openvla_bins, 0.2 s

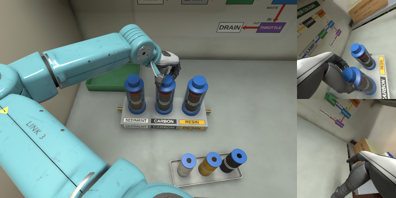R 523 119 406, 2 58 82, 53 -70 48, 96, tips 15 -12 123, 21 106 124, 4 106 125. L 61 -64 600, 2 58 81, -73 57 -38, 51, tips 15 -14 125, 21 -80 126, 4 -80 125. Base. Camera 671, -2 -58 -82

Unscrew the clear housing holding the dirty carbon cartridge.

128 128 128 128 128 128 255 128 128 128 128 128 128 128 128 128 128 128 128 129 163 179 136 128 128 128 128 128 128 128 128 128 128 128 128
